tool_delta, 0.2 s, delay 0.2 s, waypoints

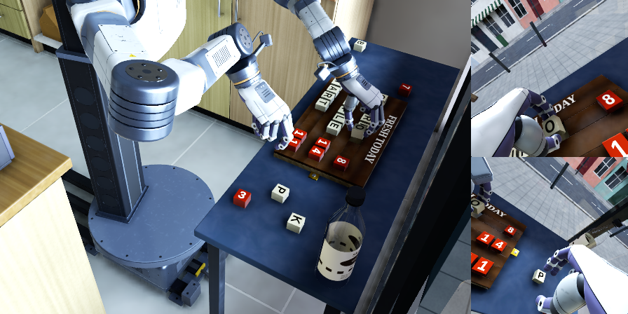R 93 694 787, 0 100 0, 78 0 -62, 42, tips 15 18 125, 24 75 125, 6 76 125, -10 40 66, -21 39 59. L 335 773 913, 3 99 -14, -86 10 51, 26, tips 15 -25 124, 23 -67 125, 7 -67 125, -10 -43 57, -22 -41 52. Base. Camera 1588, 2 69 72, 100 -3 0

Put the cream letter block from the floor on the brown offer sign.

R500500500500501500501t500500500i500500500m500501501r500500500l500500500 L499501507499499499485t501491498i499504499m500504499r500500500l500500500 B500500500
